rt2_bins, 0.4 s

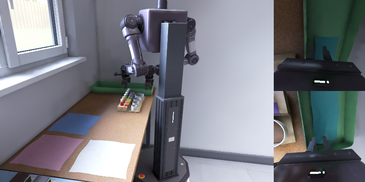R 309 -18 51, 40 0 -92, 80 -50 35, 24. L 410 143 52, 35 -10 -93, 79 -50 35, 24. Base. Camera -1191 689 606, 87 -36 -33, -38 -93 1

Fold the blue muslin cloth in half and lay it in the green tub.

0 129 125 175 129 128 137 199 124 129 174 129 130 136 199 128 128 128
